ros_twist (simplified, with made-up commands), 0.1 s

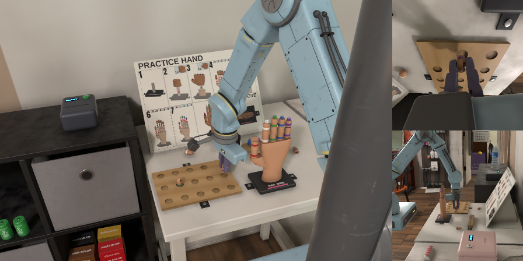R 488 87 43, 2 3 -100, -97 -23 -3, 13. Base. Camera -216 359 608, 83 -23 -51, -28 -96 -3

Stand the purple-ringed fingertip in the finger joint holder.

twist: {linear: {x: -0.002, y: 0.005, z: -0.005}, angular: {x: -0.03, y: 0.03, z: 0.00}}
gripper: {position: 0.008}
cmd_vel: {linear: {x: 0.000, y: 0.000}, angular: {z: 0.00}}
